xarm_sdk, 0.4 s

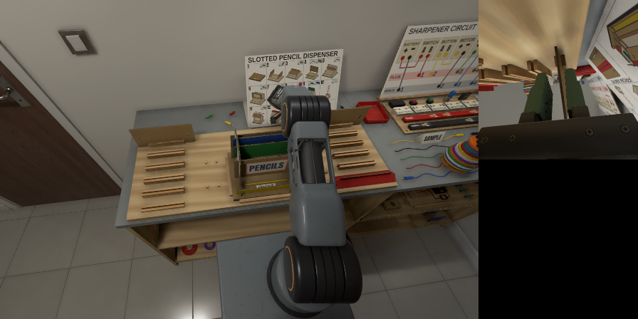R 641 -217 83, 0 -71 -71, 100 -1 0, 20. Base. Head -8 55. Camera 12 156 753, 57 -8 -82, -14 -99 0
arm.set_servo_cartesian([640.6, -217.3, 82.9, 179.6, 45.0, 89.3])
arm.set_gripper_position(178)
base.move(0.0, 0.0, 0.0)
head.move(-8.1, 54.9)

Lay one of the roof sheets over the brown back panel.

arm.set_servo_cartesian([640.1, -242.1, 78.7, 179.6, 45.0, 89.3])
arm.set_gripper_position(0)
base.move(0.2, 0.0, 0.0)
